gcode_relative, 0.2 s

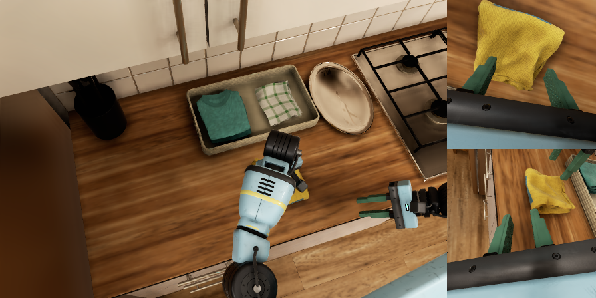R 493 -145 1044, 32 78 -53, 87 -2 50, 27. L 649 36 1011, -1 -9 -100, -6 99 -9, 72. Base. Camera 365 288 1944, 40 -13 -91, -29 -96 1

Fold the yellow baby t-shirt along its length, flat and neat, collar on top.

T1 G91 G1 X-12.1 Y0.9 Z-8.0 A-3.0 B-6.5 C2.8 S30.4
T2 G91 G1 X0.4 Y-3.8 Z-2.7 A3.6 B-0.2 C1.2 S73.5
